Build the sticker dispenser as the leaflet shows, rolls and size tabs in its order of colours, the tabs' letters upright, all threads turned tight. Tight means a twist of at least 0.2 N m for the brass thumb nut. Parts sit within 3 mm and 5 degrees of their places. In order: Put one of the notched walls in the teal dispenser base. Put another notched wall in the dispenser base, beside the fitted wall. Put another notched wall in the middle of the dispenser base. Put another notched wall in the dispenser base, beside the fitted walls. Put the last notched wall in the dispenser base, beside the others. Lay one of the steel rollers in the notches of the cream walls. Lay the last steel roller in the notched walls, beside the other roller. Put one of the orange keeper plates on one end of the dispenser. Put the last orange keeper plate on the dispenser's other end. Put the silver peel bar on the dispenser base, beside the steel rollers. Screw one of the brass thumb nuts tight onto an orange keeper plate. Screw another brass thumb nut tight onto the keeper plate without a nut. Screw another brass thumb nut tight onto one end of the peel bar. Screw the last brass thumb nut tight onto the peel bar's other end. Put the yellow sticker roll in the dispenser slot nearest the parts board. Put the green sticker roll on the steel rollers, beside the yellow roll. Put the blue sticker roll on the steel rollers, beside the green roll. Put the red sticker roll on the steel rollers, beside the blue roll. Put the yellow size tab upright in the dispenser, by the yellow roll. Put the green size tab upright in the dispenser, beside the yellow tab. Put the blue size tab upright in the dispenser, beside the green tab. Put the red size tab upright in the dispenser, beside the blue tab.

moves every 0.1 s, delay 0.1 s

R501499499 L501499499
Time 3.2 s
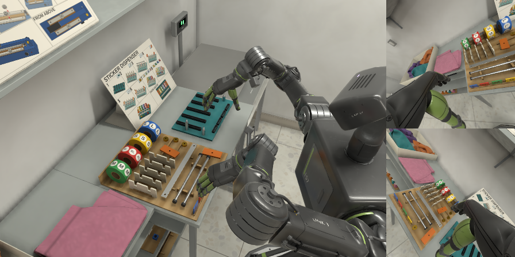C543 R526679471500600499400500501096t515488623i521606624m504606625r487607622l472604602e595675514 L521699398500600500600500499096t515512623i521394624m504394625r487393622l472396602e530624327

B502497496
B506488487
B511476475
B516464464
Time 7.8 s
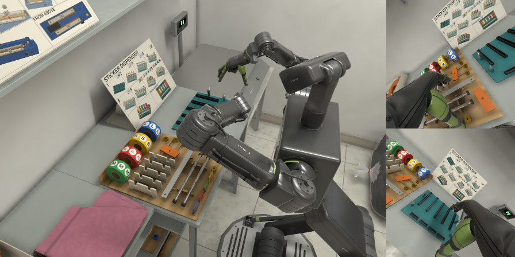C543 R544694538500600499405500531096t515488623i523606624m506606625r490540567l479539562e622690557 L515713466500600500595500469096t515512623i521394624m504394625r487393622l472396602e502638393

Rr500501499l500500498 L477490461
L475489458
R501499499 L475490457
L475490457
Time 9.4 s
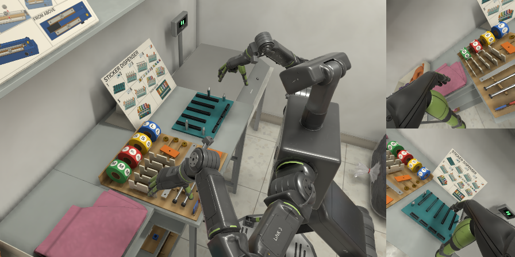C543 R544694537500600499405500531096t515488623i523606624m506606625r490540566l479539560e622691556 L484697384500600501595500469096t515512623i521394624m504394625r487393622l472396602e534667306

L503494451
L504494452
L506494452
L506494451e525532496
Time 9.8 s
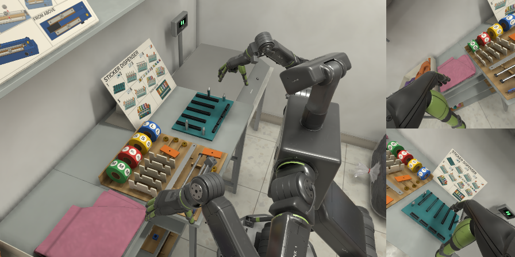C543 R544694537500600499405500531096t515488623i523606624m506606625r490540566l479539560e622691556 L486695365500600501595500469096t515512623i521394624m504394625r487393622l472396602e549682300

L505494454
L503496464
L502497475
L501498488
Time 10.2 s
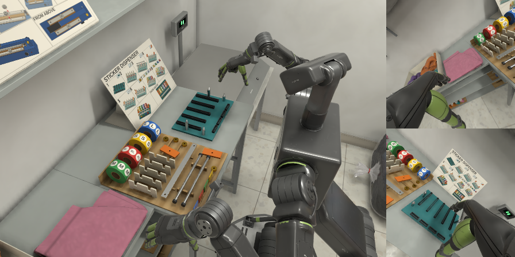C543 R544694537500600499405500531096t515488623i523606624m506606625r490540566l479539560e622690556 L488693345500600501595500469096t515512623i521394624m504394625r487393622l472396602e556692299

hold
hold
hold
hold
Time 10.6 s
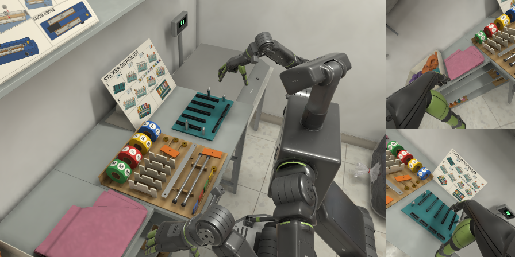C543 R544694537500600499405500531096t515488623i523606624m506606625r490540566l479539560e622690556 L488693345500600500595500469096t515512623i521394624m504394625r487393622l472396602e556692299

hold
L499499501
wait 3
R499500500
R498501498498500501500
